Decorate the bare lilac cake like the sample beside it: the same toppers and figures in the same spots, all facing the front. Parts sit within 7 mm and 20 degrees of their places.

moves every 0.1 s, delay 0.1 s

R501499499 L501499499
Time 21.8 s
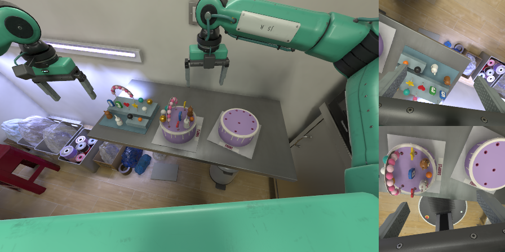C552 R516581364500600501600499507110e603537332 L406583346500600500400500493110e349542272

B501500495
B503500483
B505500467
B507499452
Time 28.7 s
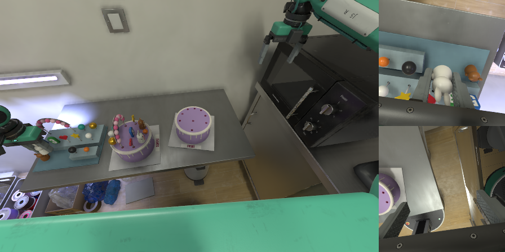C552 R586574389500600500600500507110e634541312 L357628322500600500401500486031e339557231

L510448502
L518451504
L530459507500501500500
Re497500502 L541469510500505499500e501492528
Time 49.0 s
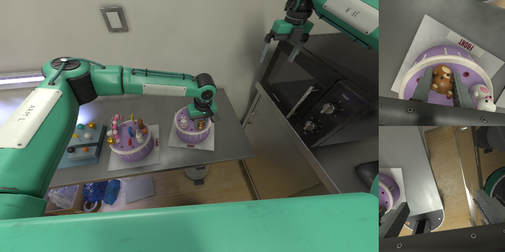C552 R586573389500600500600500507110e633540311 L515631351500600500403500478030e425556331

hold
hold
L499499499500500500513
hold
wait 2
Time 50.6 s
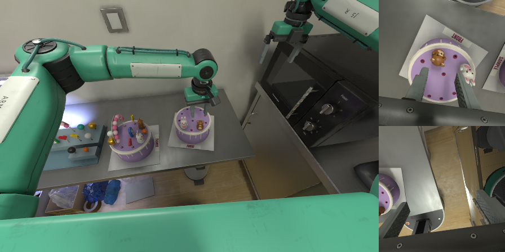C552 R586574389500600500600500507110e633540311 L511608351500600501403500478043e420544330

L449481496500506500500e456493486
L447490496500510500500e453498483
L446495496500514500500e455501481
L446498496499517501500
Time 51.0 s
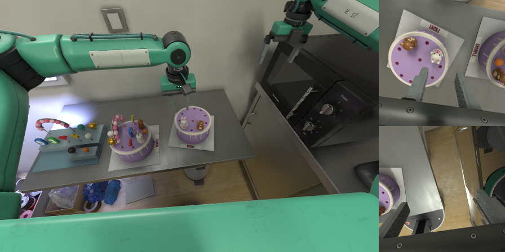C552 R586574389500600500600500507110e633540311 L491599350501600500401501487043e400540323

L446499496499520501500
L445499496500523500500
L445499496500525500500
L445500496499527500500e463505470
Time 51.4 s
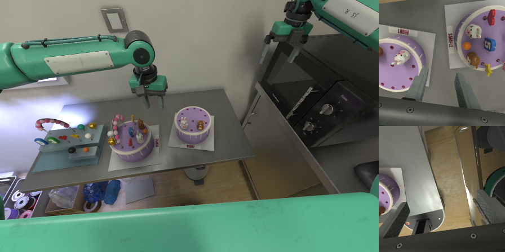C552 R586574389500600500600500507110e633540311 L466599349501600500402500518043e380543312

L446500496500528501478e465504468
L446499496500529501500e467507467
L446499496500529500500e470507466
L446499497500528500500e473506466
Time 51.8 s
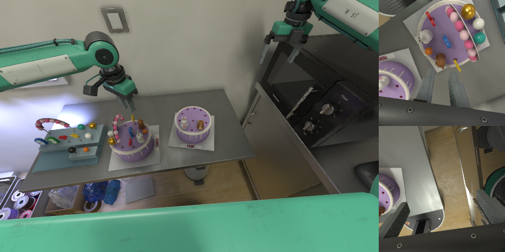C552 R586574389500600500600500507110e633540311 L442599348500600500418500557021e363545297

L446499496500528501500e476505466
L446499496500527501500
L446499496500525500500
L446499496500523500500
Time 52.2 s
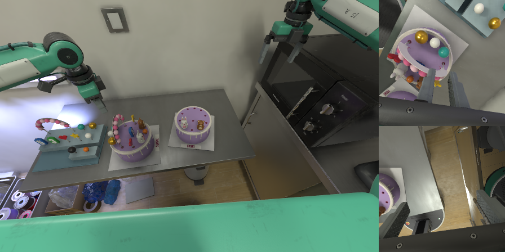C552 R586573389500600500600500507110e634540311 L418598348500600500449500586021e352547281

L446499496500520501500
L447500496500516501500
L448506497500513500500e491502475
L449513497500509500500
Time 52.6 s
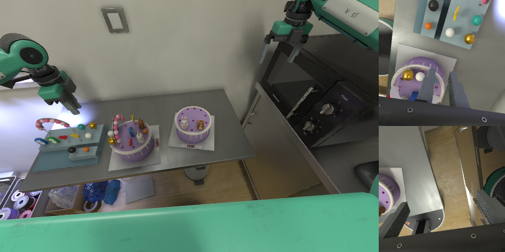C552 R586573389500600500600500507110e634540311 L394599346500600500477500597021e345551266

L455522497500505501500
L463534497
L475543498
L488549498
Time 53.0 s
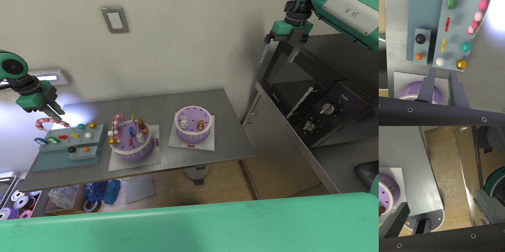C552 R586573389500600500600500507110e634540311 L374609346500600500486500599021e342553257

L495544498
L499532499
L501518499e501501505
L501507498
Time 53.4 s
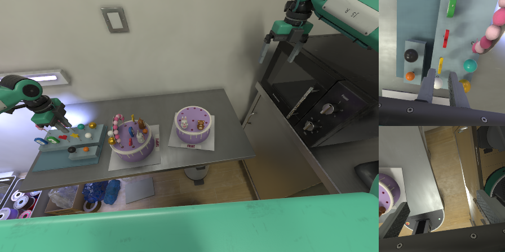C552 R586573389500600500600500507110e634540311 L370628346500600500486500599021e342558257

hold
L501499499
hold
hold
hold
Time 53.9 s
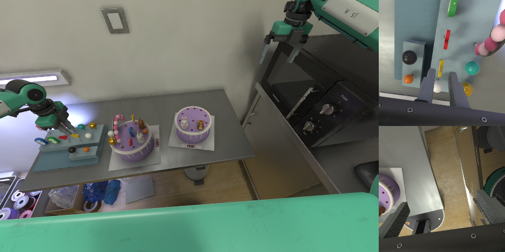C552 R586573389500600500600500507110e634540311 L370630345500600500486500599021e342558257

L502498500
hold
L502499499
hold
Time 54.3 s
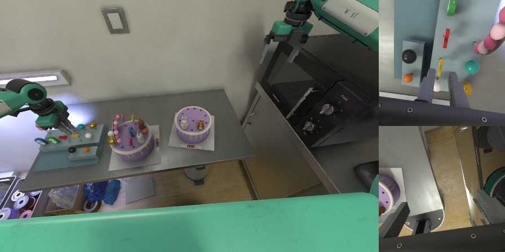C552 R586573389500600500600500507110e634540311 L371630346500600500486500599021e342558258

hold
L500504498
L500510498
L500516498
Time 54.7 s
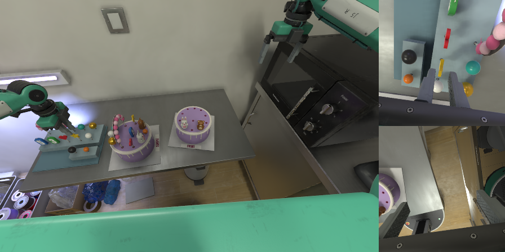C552 R586573389500600500600500507110e634540311 L371632345500600500486500599021e342558258

L500519497
L500517497
L501511499
L501505499
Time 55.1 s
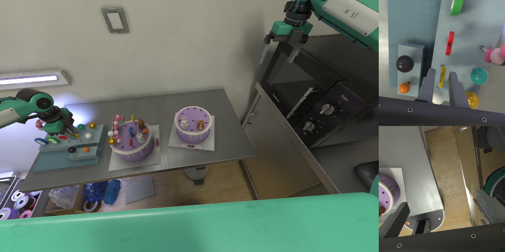C552 R586573389500600500600500507110e634540311 L371640345500600500486500599021e342560258

hold
hold
L500498499500501500485
hold
hold
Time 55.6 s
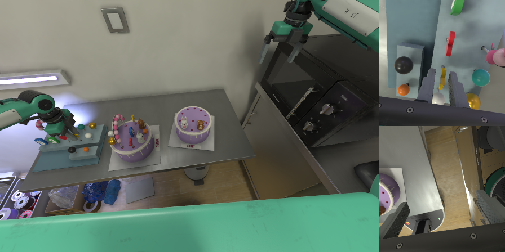C552 R586573389500600500600500507110e634540311 L371640345500600500487500599018e343560259

hold
L501499499
hold
hold
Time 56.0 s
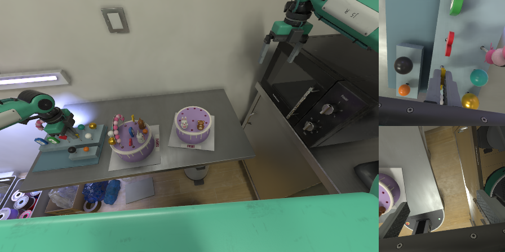C552 R586573389500600500600500507110e634540311 L371640345500600500487500599005e343560259

L501493499
L501485499
L501473499
L501462499
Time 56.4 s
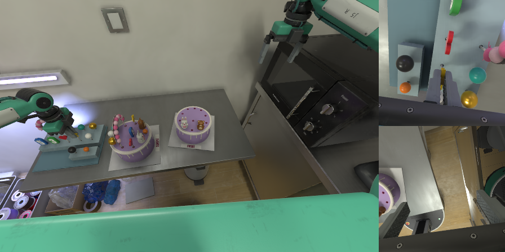C552 R586573389500600500600500507110e634540311 L371637345500600500487500599005e342559258

L501452499
Re498500502 L500447499e499487498
L500445499
L501444500
